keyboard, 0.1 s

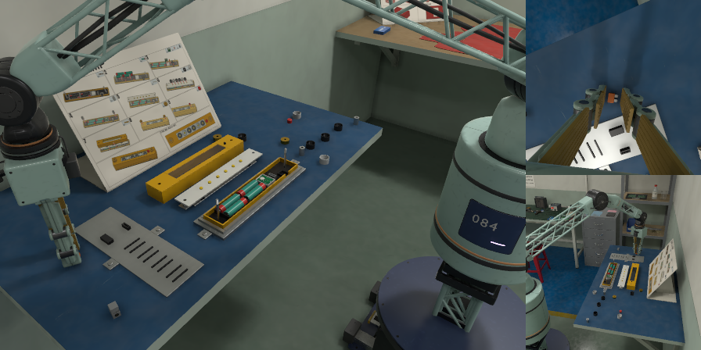R -388 603 597, 0 100 -1, -40 0 92, 30. Base. Camera 1408, 0 58 82, 100 0 0

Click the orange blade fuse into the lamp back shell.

> r7 j1
